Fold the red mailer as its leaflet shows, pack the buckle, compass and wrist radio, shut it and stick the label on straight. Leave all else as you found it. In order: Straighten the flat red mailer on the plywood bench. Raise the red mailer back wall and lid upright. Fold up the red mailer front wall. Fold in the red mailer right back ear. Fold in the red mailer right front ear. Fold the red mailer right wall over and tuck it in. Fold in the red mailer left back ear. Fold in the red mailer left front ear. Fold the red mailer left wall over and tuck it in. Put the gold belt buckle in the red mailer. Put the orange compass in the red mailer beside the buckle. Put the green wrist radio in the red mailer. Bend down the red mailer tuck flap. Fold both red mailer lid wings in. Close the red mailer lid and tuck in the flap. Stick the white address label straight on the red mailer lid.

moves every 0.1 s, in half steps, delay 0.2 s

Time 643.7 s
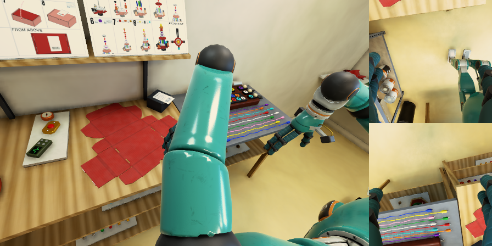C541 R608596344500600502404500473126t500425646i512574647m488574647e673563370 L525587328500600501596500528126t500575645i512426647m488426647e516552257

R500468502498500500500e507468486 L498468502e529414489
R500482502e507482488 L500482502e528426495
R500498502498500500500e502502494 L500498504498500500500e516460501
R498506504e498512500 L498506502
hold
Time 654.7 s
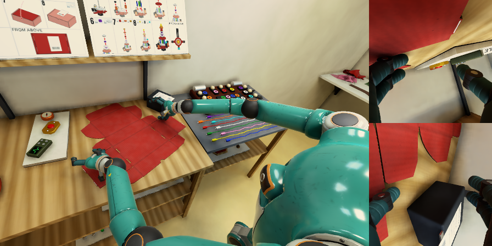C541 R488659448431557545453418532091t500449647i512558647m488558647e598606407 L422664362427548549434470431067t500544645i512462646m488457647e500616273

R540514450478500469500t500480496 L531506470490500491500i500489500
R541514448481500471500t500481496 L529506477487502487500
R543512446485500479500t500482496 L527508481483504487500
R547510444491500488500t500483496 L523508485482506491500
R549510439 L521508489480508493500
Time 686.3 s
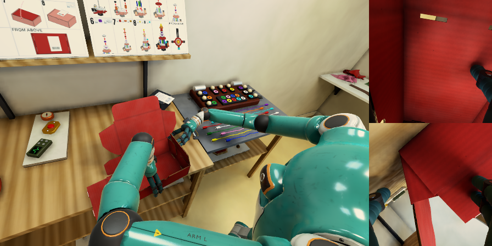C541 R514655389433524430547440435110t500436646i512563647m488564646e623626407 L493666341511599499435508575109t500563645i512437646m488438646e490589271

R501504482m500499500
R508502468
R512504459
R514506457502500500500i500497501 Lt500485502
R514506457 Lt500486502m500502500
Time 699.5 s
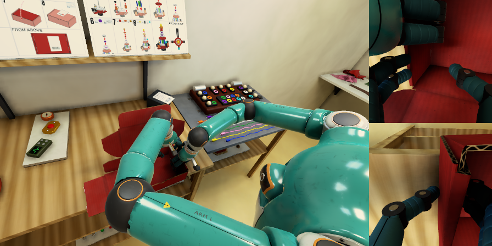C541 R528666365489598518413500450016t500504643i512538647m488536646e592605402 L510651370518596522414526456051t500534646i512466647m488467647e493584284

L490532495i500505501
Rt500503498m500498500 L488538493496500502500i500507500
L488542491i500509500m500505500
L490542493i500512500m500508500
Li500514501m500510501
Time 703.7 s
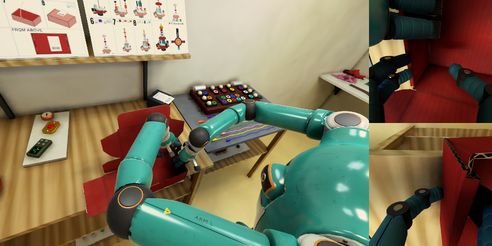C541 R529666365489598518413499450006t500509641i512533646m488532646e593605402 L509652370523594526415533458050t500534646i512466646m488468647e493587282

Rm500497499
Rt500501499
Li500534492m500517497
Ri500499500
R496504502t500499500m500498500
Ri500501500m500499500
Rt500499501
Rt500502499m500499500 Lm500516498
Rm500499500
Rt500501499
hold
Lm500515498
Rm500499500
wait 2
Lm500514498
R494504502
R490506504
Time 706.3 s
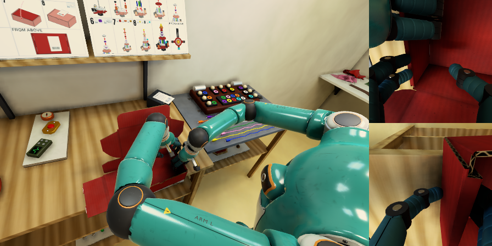C541 R528667365489598518413499450008t500508641i512534646m488533646e592605402 L509652370523594525416532457050t500534646i512466646m488468647e493587282

L485556489i500534492
L485556489m500510499
Ri500498500 L485556489i500532493m500509499
Rt500502499 Li500531494m500508500
Lm500506500
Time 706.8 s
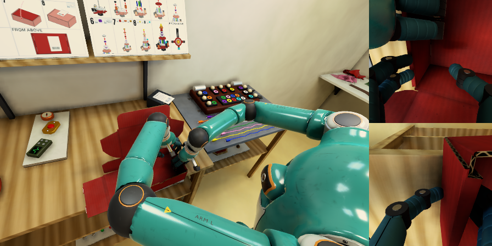C541 R528667365489598518413499450006t500509640i512533646m488532646e592605402 L510652371523594525415532457047t500534646i512469645m488470646e493587283

Rm500498500 Li500530495
Ri500499500 Li500529496m500504499
Lm500503499
Li500528497m500502499
Li500528497m500502499
Lm500501499
L485554489i500528498
L485542489i500528498m500501500
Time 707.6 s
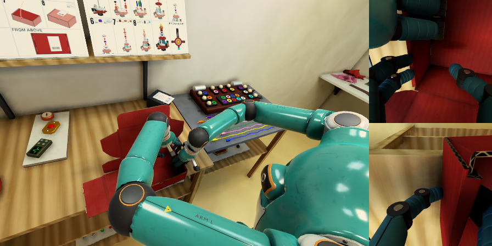C541 R528667365489598518413499450006t500509641i512533646m488532646e592605402 L510652371523594524415532457047t500534646i512469645m488470646e493587283

L488530491i500527498m500501500
L490520493
L490508495m500498500
L490498495i500525495m500497501e498480504
Rt500501499m500496499 L492492494
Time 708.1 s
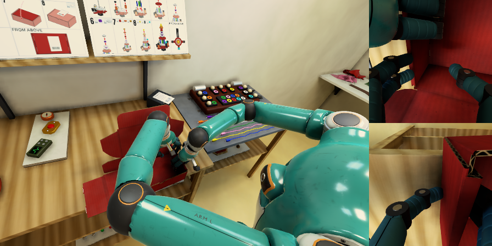C541 R528667365489598518413499450006t500509641i512533646m488532646e592605402 L510651370522595523415530456047t500534646i512469649m488470646e493586284

Rt500501499m500495499 Li500520493m500498500
L496500496i500515494
Rm500491499 Li500508495
Li500504496
Rm500489499 Li500502496
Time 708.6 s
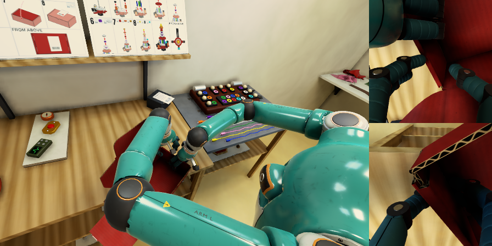C541 R527666365488598518414499449010t500509641i512532646m488540646e592605402 L509649370518596522414526455040t500534646i512486646m488467647e493583284

Li500500497
Li500498499
Rt500504497m500491499 Li500486503
Rm500495500 Li500483504
Rt500503498m500498500 Lt500502500i500483503m500498500
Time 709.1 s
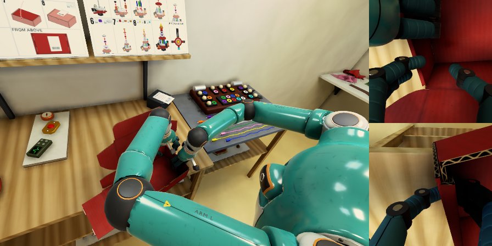C541 R528666365489598518414499450007t500509640i512532646m488535646e592605402 L508649370518596521414526455041t500534646i512485643m488467646e493583284

Lt500508500i500483501m500492500
L500502500
Rm500497500 L500500500
hold
L500500500
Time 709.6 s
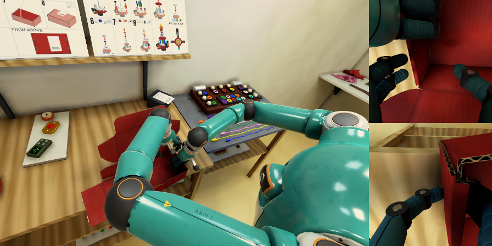C541 R528667365489598518413499450007t500510640i512533646m488534646e592605402 L508649370518596521414526455063t500541646i512461647m488461646e493583284

L500500500
L500500500
hold
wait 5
L490506493494488496500
L481510487488478493500
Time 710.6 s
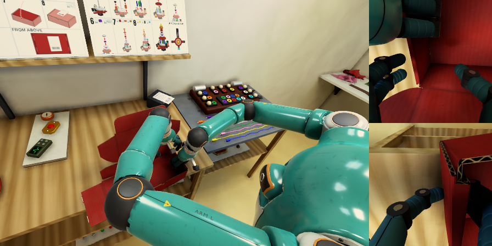C541 R528667365489598518413499450006t500510640i512533646m488534646e592605402 L508649370518596521414526455065t500542646i512459646m488460646e493583284

L486510491490484495500
L496508498
L500506500
hold
hold
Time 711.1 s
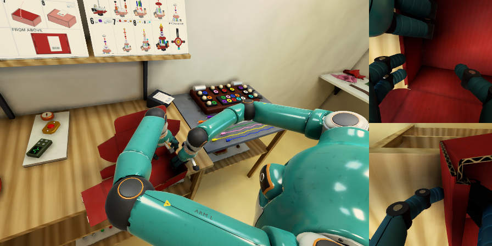C541 R528667365489598518413499450006t500510640i512533646m488534646e592605402 L505650368519597517420526445065t500542646i512459646m488460646e493583284

hold
hold
hold
L500498500
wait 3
L498506500
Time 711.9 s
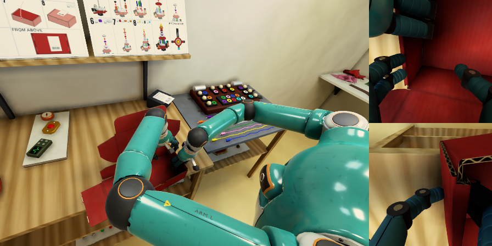C541 R528667365489598518413499450006t500510640i512533646m488534646e592606402 L506650368519597517420526445065t500542646i512459646m488460646e493583284

L498514498
L496518498
L496518496
Ri500498499 L494524496
L494530494i500503501
L494536494
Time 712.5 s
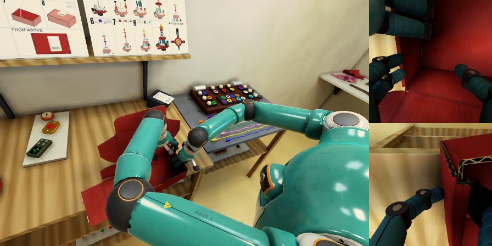C541 R528667365489598518413499450006t500510640i512533646m488535646e592605402 L505652368520596518420527446067t500542646i512457646m488458646e493584284

L494540492i500506501m500504501
L494540494i500508502
Li500511502m500508502
Li500514502m500510502
Ri500499500 L496534494i500516502m500513502
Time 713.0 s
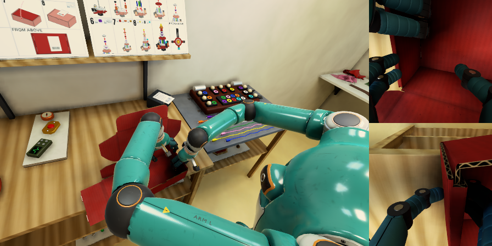C541 R528667365489598518413500450006t500510640i512533646m488534646e592606402 L504653367523595521421530447073t500542646i512451645m488452646e493586282

Li500519501m500515501
Li500521501m500516501
Ri500498500 Li500521500m500517500
Li500521500m500516500
Li500521500m500516500
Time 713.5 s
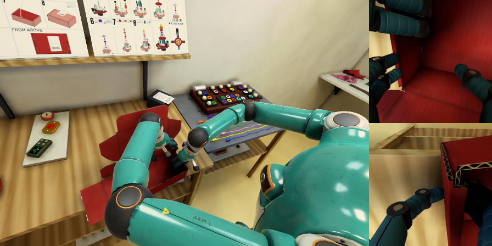C541 R528667365489598518413499450007t500510640i512533646m488535646e592606402 L504653368524595521421531447072t500542646i512452646m488454647e493587282

Rm500496499 Li500521500m500515500
Lt500503500i500519500m500513500
Rt500505496i500494499m500492498 L494532492t500507500i500513501m500506501
Rt500506496i500493499m500491498 L496520494i500512501m500505501
R496500502 L498510496i500511501m500504501
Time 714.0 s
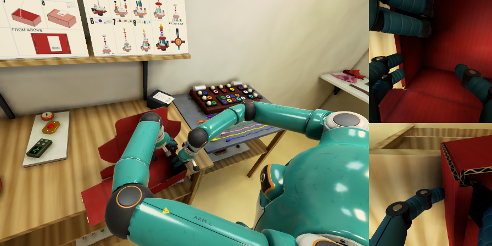C541 R528667365489598518413500450006t500511639i512534646m488535646e592606402 L505653368524595521421532447068t500542646i512456646m488458647e493587282

Rm500492499 L500498498i500511501m500503501
L498480496i500509500m500502500
R498500504 L496458496i500507500m500498500e498464500
R498502502 L475444483500504506500i500496500m500494499
L444442461502510506500i500490499m500493499
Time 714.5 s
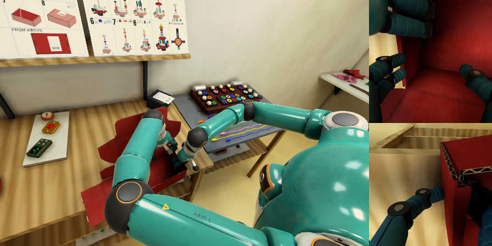C541 R528667365489598518413500450005t500511639i512532646m488534646e592606402 L505651367521596518421527445071t500549646i512462648m488460648e492584283

R503504514500496500500 L427458448508524510500i500489499
R504502536500492500500 L427478448517542519500i500492499
R507502554500490498500 L438498453519552525500
R509502558500490498500 L446504459519554527500m500499500
R509502558500490500500 L448504461517554529500e493494438
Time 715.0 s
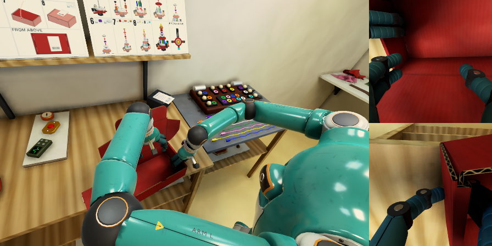C541 R527667369488598518415499447005t500511639i512532646m488534646e594605404 L491638357515597522410522463078t500549646i512454647m488453647e489577271

R509502556500490500500 L448506459515556529500e497494438
R509502556500490500500 L448506459516556531500e499498440
R509502556500488500500 L446506461514554533500
R509504556500488498500i500495499 L448506461512552533500
R507500556500490500500 L448504461512552535500
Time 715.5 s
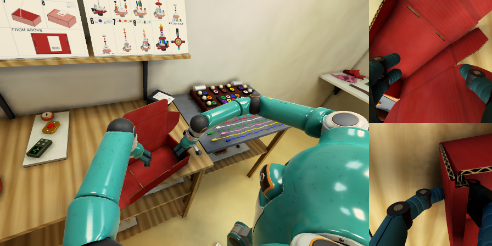C541 R529667385487598516421499439005t500511639i512532646m488534646e602602411 L476638346502594533401497515079t500549646i512452647m488452647e487576254

R506500542500492500500 L462506470507540528500
L483504487
R500502504 L498500498500504502500
R500502500
L500502500
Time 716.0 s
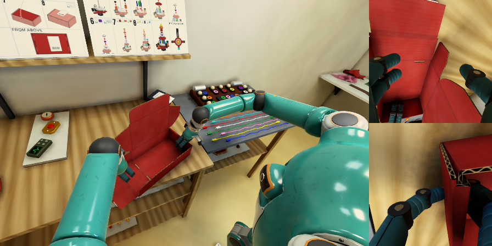C541 R531667396486598515426500432005t500511639i512532646m488534646e608600415 L465639338492591542417471548079t500549646i512452647m488452647e488576243

hold
hold
R504500498 L500502500
R504500496
L500502500
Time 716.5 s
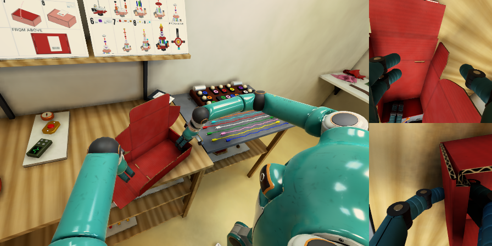C541 R531667396486598515426500433005t500511639i512532646m488534646e608600415 L465639338492591541417471548079t500549646i512452647m488452647e488576243

hold
hold
hold
R500500500t500504498i500497500m500496500 Lt500492500i500508500m500508500
R498500498t500500499i500500501m500500501 Lt500488500i500512500m500512500
R498498496t500498500i500502500m500502500 Li500512500m500512500
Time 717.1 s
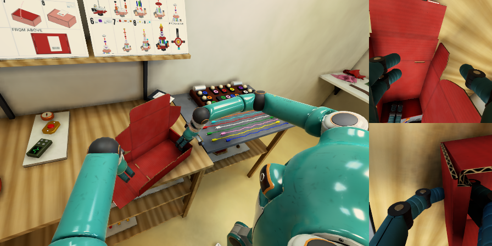C541 R531667395486598515426500433005t500511639i512533646m488534646e608600415 L465640338492591541417471548079t500549646i512452647m488452647e488576243

R496498496t500497500i500503500m500503500 Lt500495500i500505500m500505500
R492494492t500496500i500504499m500504499 Lt500496500i500505500m500505500
R487490489t500486503i500508500m500507500 Li500503500m500503500
R485488487t500465505i500513500m500512500 Lt500489498i500509499m500509499
R487482487t500459506i500509500m500509500 Lt500496499i500502499m500503499
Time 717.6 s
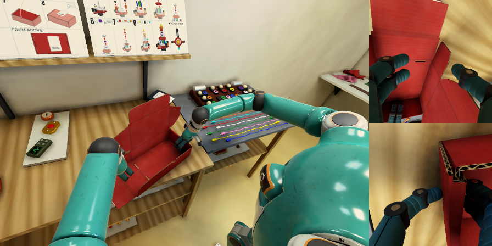C541 R530666394486598515426500433014t500506640i512536646m488538646e607600415 L465640338492591541417471548055t500537646i512465647m488465647e488576243

R492452492t500475502i500503500m500503500 Lt500501500i500500501m500500499
R496418496t500488500i500497500m500497500e493454510 Lt500504501i500498501m500497501
R496402498t500497499i500495500m500494500 Lm500498501
R494408494498498498500i500493500m500493500
R471440485496490494500t500498500i500493500m500493500
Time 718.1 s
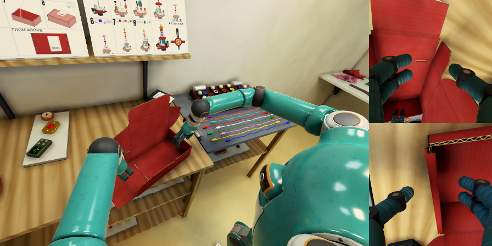C541 R528653392486598515426500433059t500468646i512544646m488545647e604594415 L465640338492591541417471548050t500534646i512467647m488467646e488576243

R447474477494480490500t500499500i500493500m500493500
R432498469491474488500i500494500m500493500
R432510471491474488500
R445526477494478490500
R461540484494484494500
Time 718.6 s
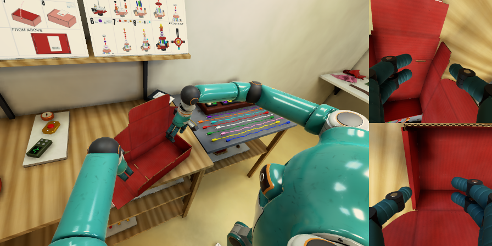C541 R516642386491599508437501422052t500466646i512535646m488535647e593587409 L465640338492591541417471548050t500534646i512467647m488467647e488576243

R480550491
R494554498500498500500 L498506502
R500554500 L489534513
R500554500 L479564523
R500556500 L478570531
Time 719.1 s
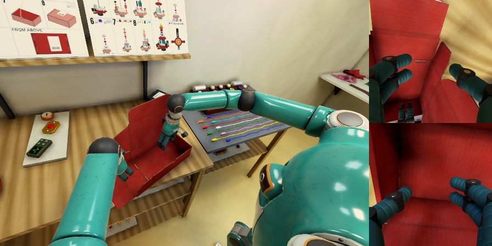C541 R509654383495600504445501416050t500466646i512534646m488533647e584592399 L464641338492591541417471548050t500534646i512467647m488467647e488577243

R500554502 L478558535e500532544
R500544502 L482548537e502526546
R502534500 L488538537
R502526500 L493524522
R502522500i500500501
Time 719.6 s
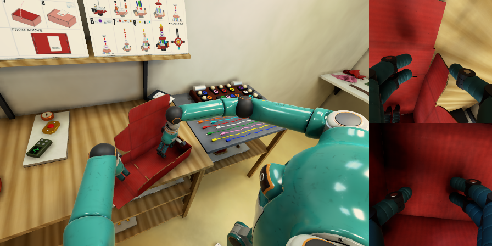C541 R509667383495600504445501416050t500466646i512534646m488533647e584599397 L459657347493591541417471548050t500534646i512467647m488467647e488586254

R502522502
Ri500501502
L498500502
hold
Ri500502503
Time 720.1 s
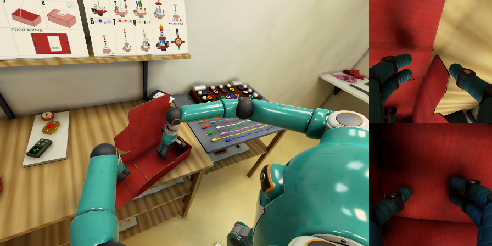C541 R508668383494600504445500416050t500465645i512532645m488533646e584600396 L458659349492591541417471548050t500534646i512467647m488467647e488588258

hold
L496498504
Ri500503503 L494496504
Rt500502500
Ri500504503
Ri500505504
hold
L504500508
L521504525
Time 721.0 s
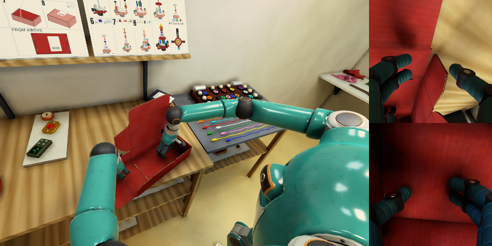C541 R508668383494600503445499416050t500465645i512531646m488533647e584600396 L458658349492591541417471548050t500534646i512467647m488467647e488588258

Ri500507503 L540506532498502498500
L546506506494504492500
Ri500508503 L545502480489502489500
L547500474487500485500
Ri500508503 L551500485485498483500
